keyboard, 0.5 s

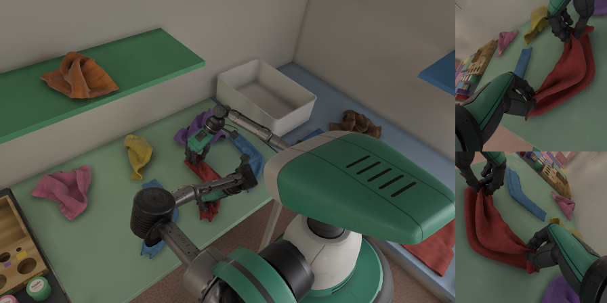R -24 977 866, -1 100 -1, -80 -1 -60, 1, tips 16 41 123, 21 58 125, 4 57 125, -13 54 122, -27 55 109. L 28 977 679, 0 100 -1, 98 0 -22, 1, tips 16 -43 122, 21 -59 125, 4 -59 124, -12 -55 121, -28 -57 109. Base. Camera 1015, 6 72 69, 100 -9 0

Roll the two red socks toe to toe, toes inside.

R> a5 f8 s2 x1 L> a5 f7 s2 x1 thumb 0 -1 0 index 0 2 0
